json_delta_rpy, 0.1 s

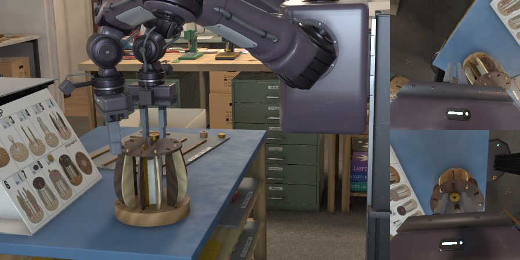R 454 -25 193, 0 0 -100, -100 8 0, 33. L 464 211 220, -2 -6 -100, 54 -84 4, 8. Base. Camera -27 1445 574, 24 -94 -24, -97 -24 -4

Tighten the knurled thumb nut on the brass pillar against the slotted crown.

{"right": {"position": {"x": -0.1, "y": 0.2, "z": 0.5}, "rotation": {"roll": 0.0, "pitch": 0.0, "yaw": 12.1}}, "left": {"grip": 0.08}}
